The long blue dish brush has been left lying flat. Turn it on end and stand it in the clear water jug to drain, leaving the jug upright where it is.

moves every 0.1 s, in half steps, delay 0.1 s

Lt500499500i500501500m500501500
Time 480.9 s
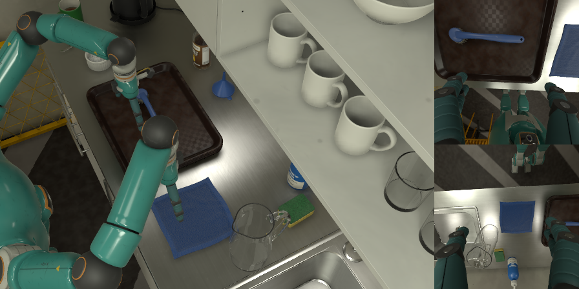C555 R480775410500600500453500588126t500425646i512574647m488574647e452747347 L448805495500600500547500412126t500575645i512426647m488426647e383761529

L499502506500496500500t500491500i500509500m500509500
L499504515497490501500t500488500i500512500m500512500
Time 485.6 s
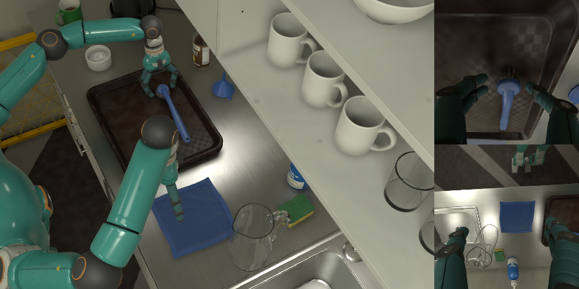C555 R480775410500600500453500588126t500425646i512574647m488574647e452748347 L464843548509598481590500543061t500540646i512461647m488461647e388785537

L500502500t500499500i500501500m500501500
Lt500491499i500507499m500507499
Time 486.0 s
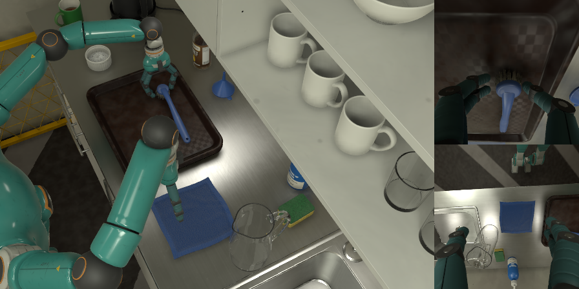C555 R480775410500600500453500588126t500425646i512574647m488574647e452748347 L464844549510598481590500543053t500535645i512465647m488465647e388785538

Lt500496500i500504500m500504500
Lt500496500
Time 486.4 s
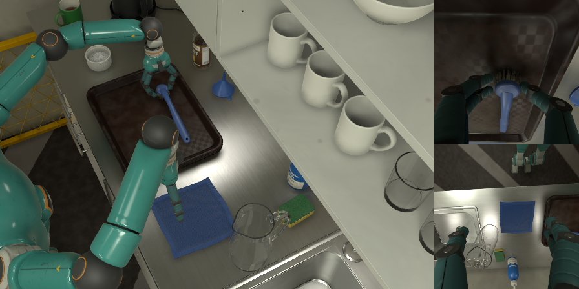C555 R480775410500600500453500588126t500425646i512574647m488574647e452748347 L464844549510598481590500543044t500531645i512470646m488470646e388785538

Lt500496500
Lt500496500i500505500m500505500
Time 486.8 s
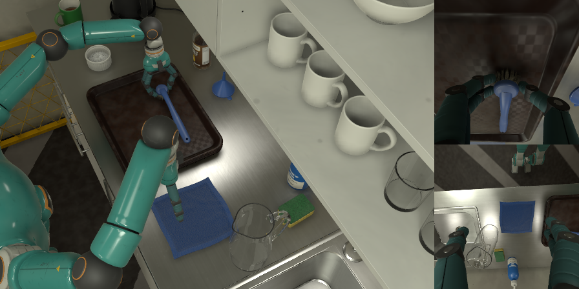C555 R480775410500600500453500588126t500425646i512574647m488574647e452748347 L464844549510598481590500543037t500528645i512475646m488473647e388785538

Lt500499500i500500501m500501500
Lt500485496i500509498m500511498
Lt500472489i500518493m500521493
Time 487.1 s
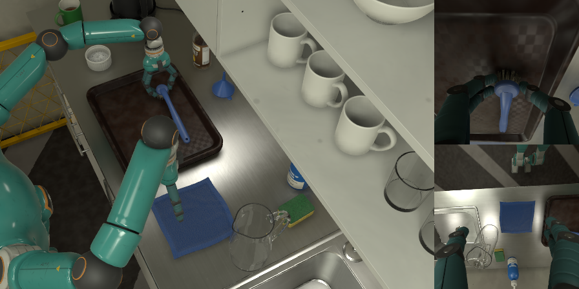C555 R480775410500600500453500588126t500425646i512574647m488574647e452748347 L464844549510598481590500543038t500529645i512476647m488472647e388785538

R501500498 L500498500t500465483i500526489m500527490
R504502491 L500486500t500467484m500527490
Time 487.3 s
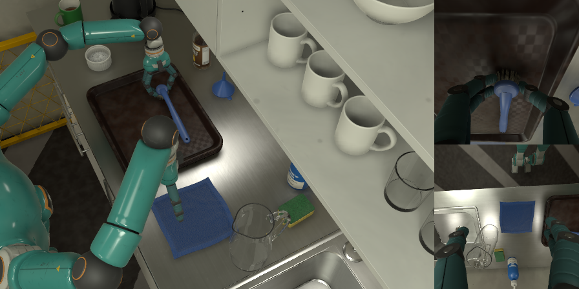C555 R480775410500600500453500588126t500425646i512574647m488574647e452748347 L464844549510598481590500543033t500526645i512477646m488474646e388785538

R510504480 L501472498503502499500i500525490m500528490
R520506463e510520476 L502456496504504495500
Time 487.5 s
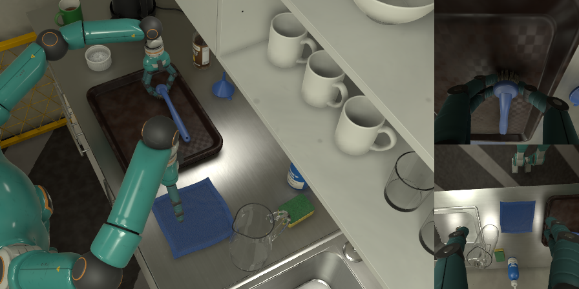C555 R480776409500600500453500588126t500425646i512574647m488574647e452748347 L464843549509598481590500543031t500524644i512477646m488475646e388785537

R527508449e511528468 L501440494505506494500
R531510442 L503424490509510491500
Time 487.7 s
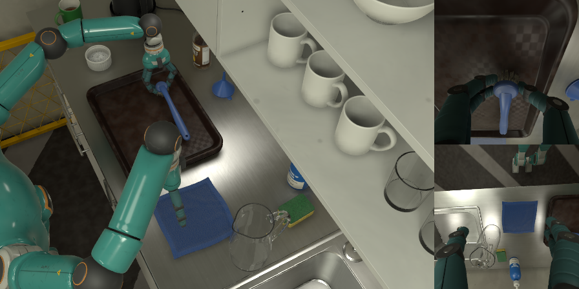C555 R482776406500600500453500588126t500425646i512574647m488574647e453750344 L464839548511598483591498542031t500525644i512478646m488475646e387782537

R532510440 L503418484514514489500
R532508440 L506414478517518484500
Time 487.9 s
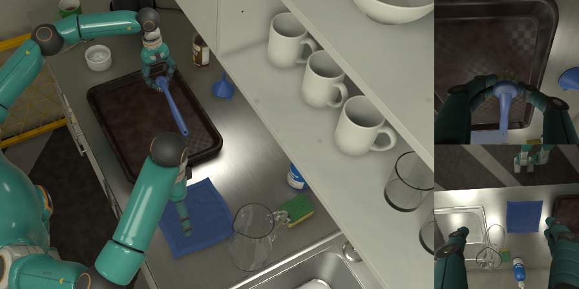C555 R486777399500600501453500588126t500425646i512574647m488574647e454753340 L465831547513598485592493538031t500525644i512478646m488475646e385778537

R532510438 L508414475520520481500
R532510438e490510471 L510418471520522481500
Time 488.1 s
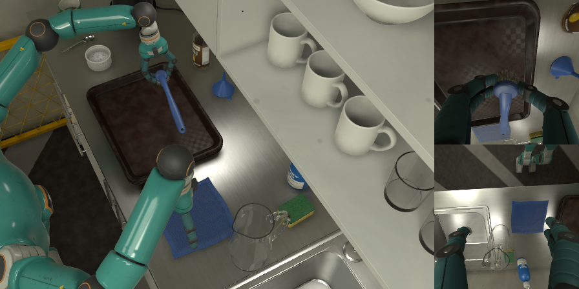C555 R489778393500600501453499588126t500425646i512574647m488574647e454755337 L465821545518598491594486531031t500525644i512478646m488475646e382773537

R532510440e485504472 L511422468520522481500
R532508440e487506476 L513424464520522481500
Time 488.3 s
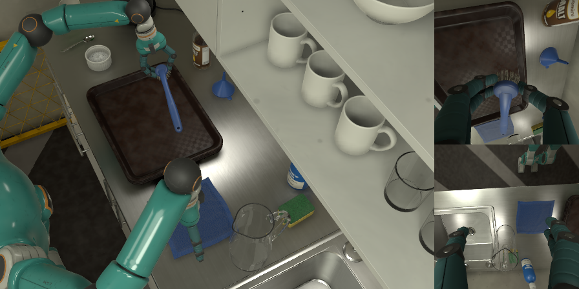C555 R493779386500600501453500588126t500425646i512574647m488574647e453757333 L467812542525597497595476522031t500525644i512478646m488475646e379769536

R533510441e490508480 L513426460521522479500e478460489
R534510439e492506480 L515430456521522479500
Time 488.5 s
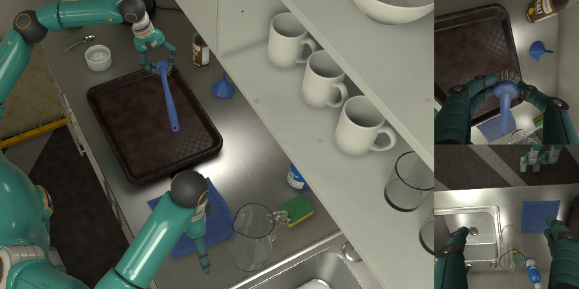C555 R496780379500600501453499588126t500425646i512574647m488574647e451758330 L468804538532595503594468512031t500525644i512478646m488475646e377765535

R532510440e493506483 L516432454520522481500
R532510440e494508486 L517434451520522481500
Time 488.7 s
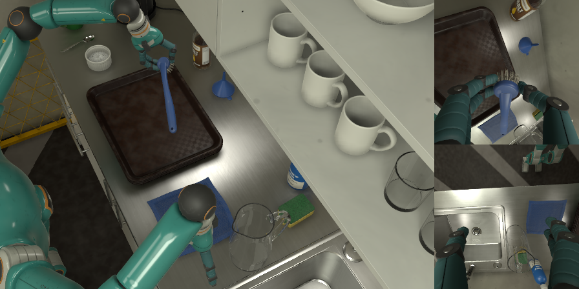C555 R500781372500600501453499588126t500425646i512574647m488574647e451758328 L470796534540591508592460501031t500525644i512478646m488475646e375760534

R533510442e498508490 L519438447520522481500
R531508446e500510491 L521438443521522479500
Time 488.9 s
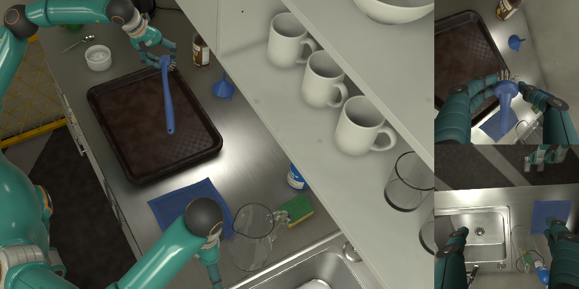C555 R504783366500600501453499588126t500425646i512574647m488574647e450759327 L472788529547588511588454490031t500525644i512478646m488475646e374758532

R525508452e501506494 L519440443521522479500
R516506468e499502497 L520444441520522481500
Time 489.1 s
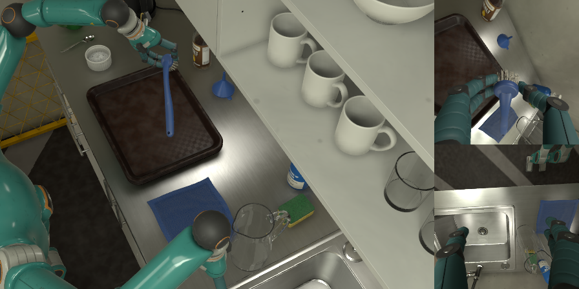C555 R507783360500600501453500588126t500425646i512574647m488574647e450760326 L474781522555583514583449478031t500525644i512478646m488475646e373755530

R507500486 L521446439520522481500
R502500496 L524452438520522481500
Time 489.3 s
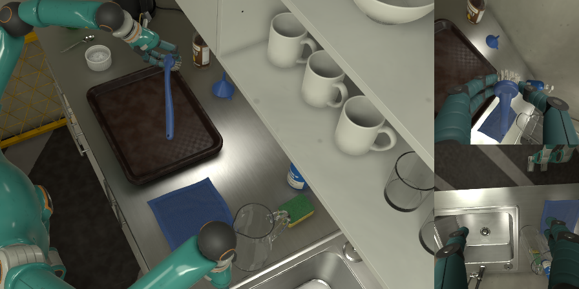C555 R509784356500600501453499588126t500425646i512574647m488574647e450760325 L477775516562577516577445467031t500524644i512478646m488475646e373752528

L524450436519522478500
L523456435521522479500
